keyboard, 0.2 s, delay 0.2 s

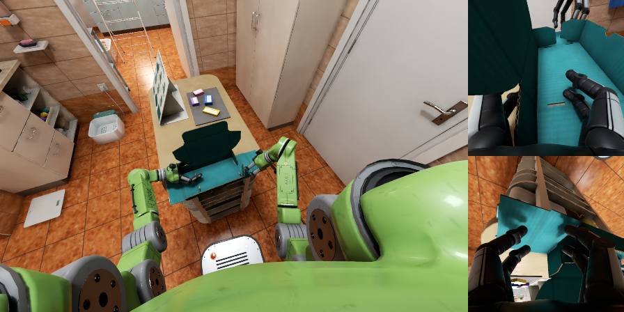R 97 705 398, -38 90 21, -63 -8 -77, 56, tips 18 -36 147, 18 36 147, -18 35 147, -18 -35 147. L -191 711 381, 88 33 35, 31 16 -94, 60, tips 18 38 147, 18 -38 146, -18 -38 147, -18 38 147. Base. Head -14 57. Camera 1607, 0 84 55, 100 0 0

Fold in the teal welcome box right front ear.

R> a25 f1 s12 L> x15
